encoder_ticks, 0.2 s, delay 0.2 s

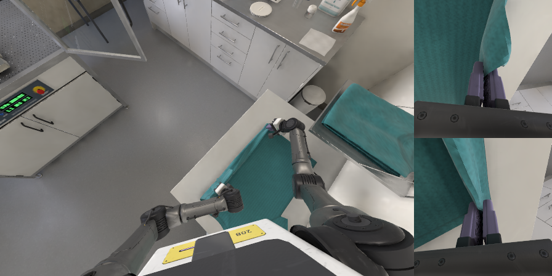R joints 5 25 15 65 50 -64 24, 451 -492 50, 41 27 -87, 73 48 49, 5. L joints 11 3 -88 99 -5 -106 30, 161 -73 96, 25 17 -95, 80 52 30, 5. Torso joints 527. Base. Head -14 72. Camera 210 -12 887, 30 -7 -95, -23 -97 0
2105,2337,2218,2790,2622,1317,2322,5,2168,2084,1041,3176,1996,844,2388,5,527,0,0,2048,1894,2867

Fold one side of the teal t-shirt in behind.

2076,2330,2285,2750,2764,1345,2173,7,2130,2019,974,3077,1914,833,2443,7,527,0,0,2048,1894,2991
